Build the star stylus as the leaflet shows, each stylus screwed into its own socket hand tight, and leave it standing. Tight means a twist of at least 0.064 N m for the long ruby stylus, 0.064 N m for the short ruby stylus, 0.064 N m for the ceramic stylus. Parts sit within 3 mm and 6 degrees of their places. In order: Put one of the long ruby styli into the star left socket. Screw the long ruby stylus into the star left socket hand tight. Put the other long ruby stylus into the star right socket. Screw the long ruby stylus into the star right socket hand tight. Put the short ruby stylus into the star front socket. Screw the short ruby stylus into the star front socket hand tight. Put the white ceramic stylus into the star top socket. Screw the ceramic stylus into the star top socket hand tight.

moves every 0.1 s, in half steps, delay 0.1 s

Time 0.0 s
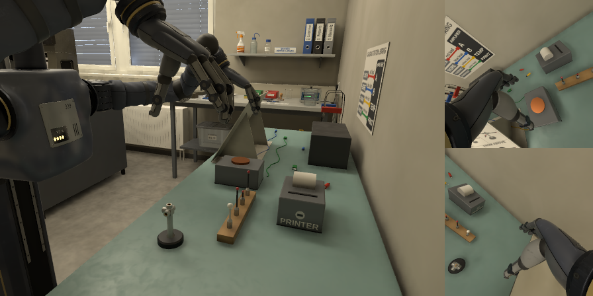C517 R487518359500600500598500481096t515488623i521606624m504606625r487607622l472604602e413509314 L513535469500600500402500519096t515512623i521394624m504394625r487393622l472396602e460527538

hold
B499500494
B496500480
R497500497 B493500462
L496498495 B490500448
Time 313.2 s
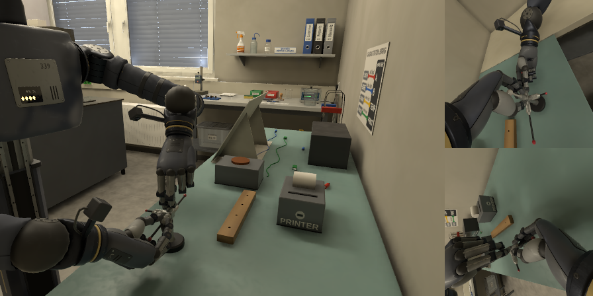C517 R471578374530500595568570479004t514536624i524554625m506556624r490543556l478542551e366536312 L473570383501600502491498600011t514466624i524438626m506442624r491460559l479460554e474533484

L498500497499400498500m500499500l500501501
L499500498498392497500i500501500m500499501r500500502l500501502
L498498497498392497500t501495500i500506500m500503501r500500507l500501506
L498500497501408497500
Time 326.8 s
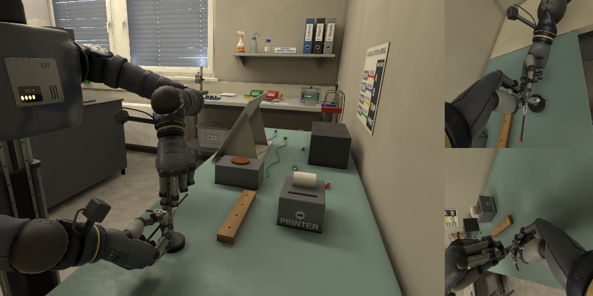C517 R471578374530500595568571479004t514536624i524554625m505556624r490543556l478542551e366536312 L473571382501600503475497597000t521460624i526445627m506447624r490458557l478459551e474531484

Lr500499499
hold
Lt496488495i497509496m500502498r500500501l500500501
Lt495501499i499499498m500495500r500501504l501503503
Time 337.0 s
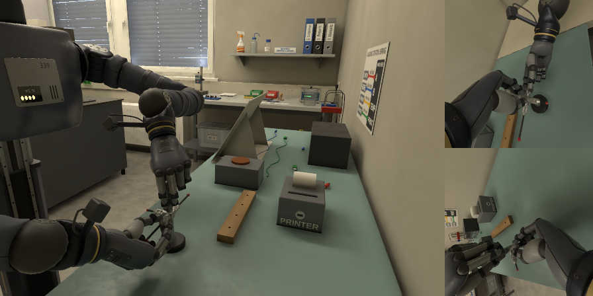C517 R471578373530500595568571479004t514536624i523554625m505556624r490543556l478542551e366536312 L473571382512599501472503596000t519461623i524442625m505450624r490457556l478458551e475531484

L500498500502518499500t498497499i498503499m500501500
L500500500501506502500t500502500i499498500m500499500
L503500501503500514500t500503500i500497500m500497500
L504500500506494524500t499504500i500497500m500496500
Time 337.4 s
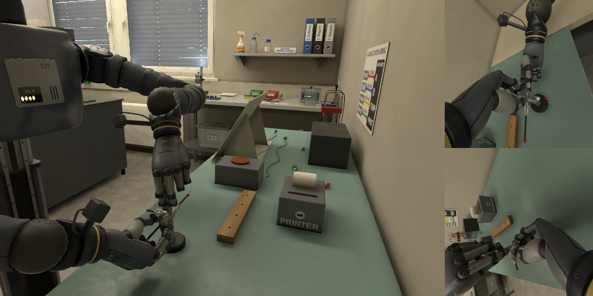C517 R471578373530500595568571479004t514536624i523554625m505556624r490543556l478542551e366536312 L473570382512599501486501599001t519461623i525441626m505450624r490457556l478458551e476528485

L503500498503476517500t499505500i500496499m500494500
L499500498500460504500t498505501i499495500m501487502r500500503l501502502
L497500499500456500500t497505501i499497500m501486502r500501503l500501503
L497500499501458497500i499499500m502489501r500502507l501502506
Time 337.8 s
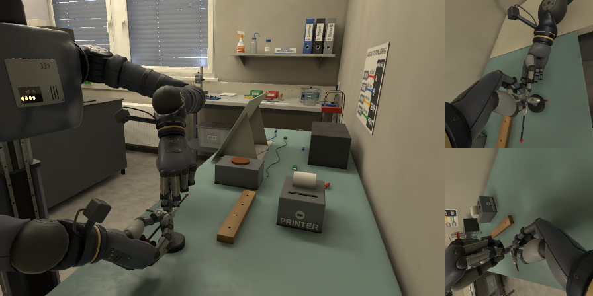C517 R471578374530500595568571479004t514536624i523554625m505556624r490543556l478542551e366536312 L473570382500600503470497595011t518467624i525437625m505443624r490457556l478458551e475529484

L500500500501464497500t498502500m501498500r500501504l500501503
L502500499499470498500i500501500l501502503e499498487
L502500499500484500500m500503500r500500502l500501503
L500500500
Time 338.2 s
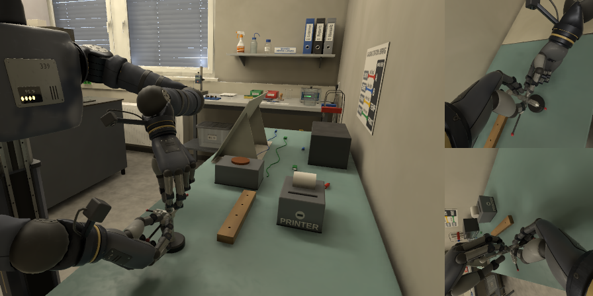C517 R471578374530500595568571479004t514536624i523554625m505556624r490543556l478542551e366536312 L473570382500600503445498583019t516470624i524436625m507435625r490459562l479461556e475530481

Lr500500502
Lr500500502l500500501
L500500500497500499500
L504500503488508502500
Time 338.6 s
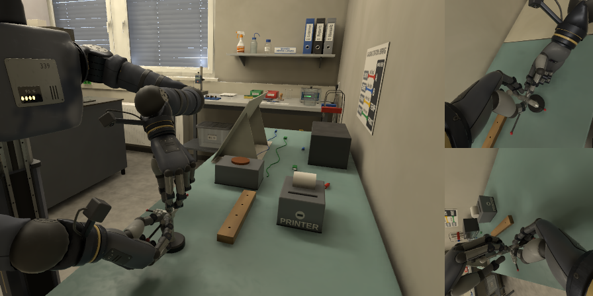C517 R471578374530500595568571479004t514536624i523554625m505556624r490543556l478542551e366536312 L473570382500600503443498582018t516470624i524436625m507436625r490459565l478461559e475530480

Rt502515495i499494498 L505500504478516506500t499497500i500505500m500504500r500501501
L503500505481512504500t499496500
Li500506500m500505500
Lt500496500i500506500m500505500
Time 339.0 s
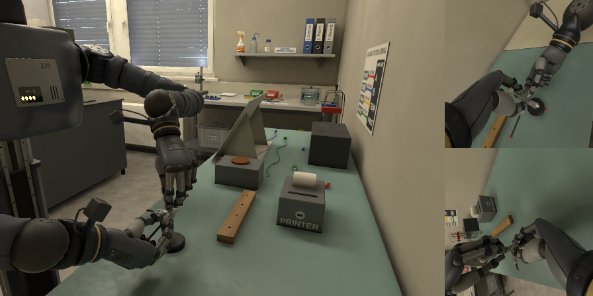C517 R471578374530500595568571479004t514537624i524554625m505556624r490543556l478542551e366536312 L473570383498600491450507586012t515467624i524440626m507440625r490460566l478461559e474532487

Lt500496500i500506500m500505500
Lt500496500i500501499m500505500
Lt501497499i499504498m500501499
Lt501489496i498507497m499504497r500499498l501499499
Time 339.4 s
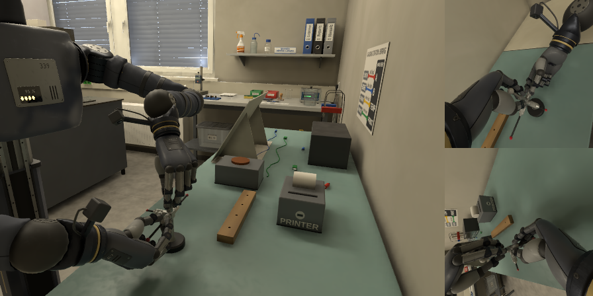C517 R471578374530500595568571479004t514537624i524554625m505556624r490543556l478542551e366536312 L473570382498600491450507586006t515465625i524443626m507444626r490460566l478461559e474532488

Lt502485494i498509497m499506496r500500497l501499497
Lt502486495
Li498509497m500506497r500500497l501500497
Lr500500497l500500498
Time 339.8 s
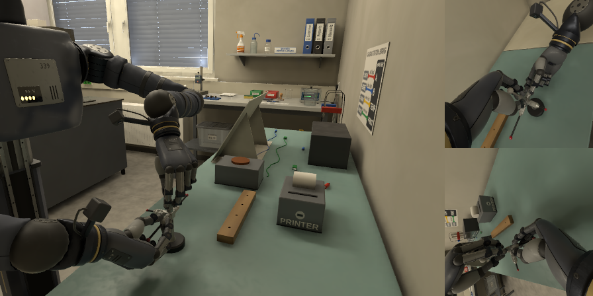C517 R471578374530500595568570479004t514537624i524554625m505556624r490543556l478542551e366536312 L473570382498600491450507586003t515463624i524444625m506444624r491460563l479460557e474532488

L502502499500502500500l500500498
L502500499500508500500r500500497l500500498
L500500500499516498500
L500500500499524498500m500506498r499500497l500499498
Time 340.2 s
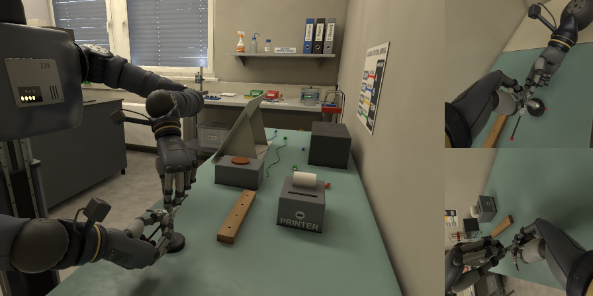C517 R471578374530500595568570479004t514537624i524554625m505556624r490543556l478542551e366536312 L473570382498600491453507588003t515463624i524444626m506444624r491460560l479460554e474532488

L502500499499530498500
L502500499499532498500
L500500500498532497500t499486495m499504498r500499499l500499499
L500500500498534497500
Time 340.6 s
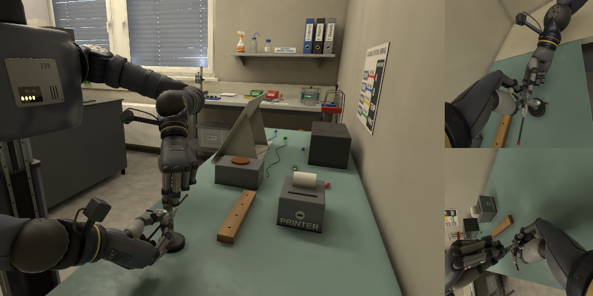C517 R471578374530500595568571479004t514537624i524554625m505556624r490543556l478542551e366536312 L473570382498600491474508596003t517463624i524444626m506446624r490460558l478459552e475530490

L500502500499534498500
L502500499499532498500t498487495r500499499l500499499
L502500499501532497500
L500500500500534496500t497487495i497510496r500499499
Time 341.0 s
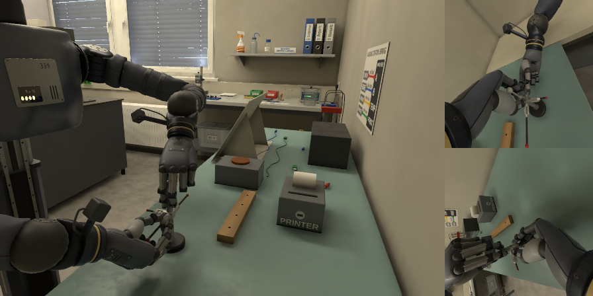C517 R471578374530500595568570479004t514537624i524554625m505556624r490543556l478542551e366536312 L474570382497600491499509600002t518462624i524444626m505446624r490459557l478458551e475528490

L500500500498534497500t496487495r500498499
L500500500499534498500t495489496m501502499
L500500500499534498500t495487495i498512496m501503499
L499500498498532497500t495485494i498514495
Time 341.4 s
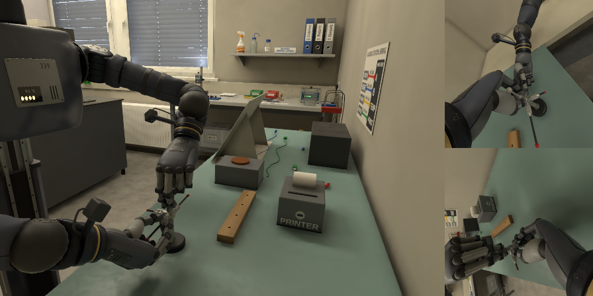C517 R471578374530500595568571479004t514536624i524554625m505556624r490543556l478542551e366536312 L474570382497600491525510596002t518462623i524443626m505447624r490457556l478458551e476528488

L499500498500532496500t495483493i497515494m500503498e501496481
L500500500501534497500t494483493
L500500500499532498500t495488495i497510496m500502499
L500500500499518498500t498496499i499503499m500501500
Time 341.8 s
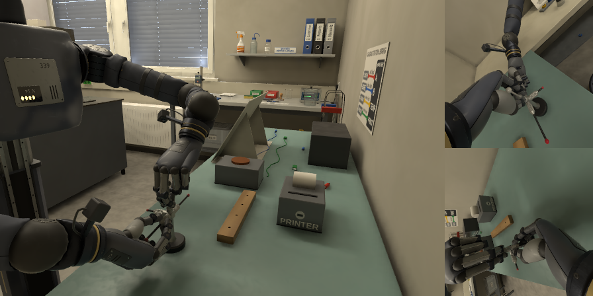C517 R471578374530500595568571479004t514536624i524554625m505556624r490543556l478542551e366536312 L474570382497600491548509587000t519461623i525444626m505448623r490457556l478458551e476528484

L500500500502506499500t500502500i500499500m500499500
L499500498514500497500t499503500i500498500m500497500
L498500497524494494500t498504500i500498499m501495500
L500500496517476493500t499504500i500497500m501494501
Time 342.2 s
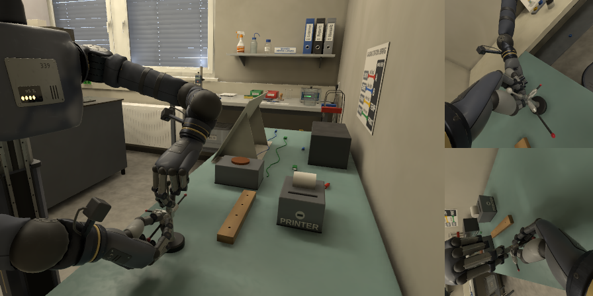C517 R471578374530500595568571479004t514536624i524554625m505556624r490543556l478542551e366536312 L474570382499600497552503586004t520463623i526441626m505447623r490457556l478458551e476527481

L499500498507458496500t498507501i500493500m501490502r500502504l501502503
L499500503501442497500t497505501i499495500m501489502l501503504e506486531
L501500502499432498500t497503501r500502507l500501504
L500500500497430499500i499500499m500498500r500500504l500501502
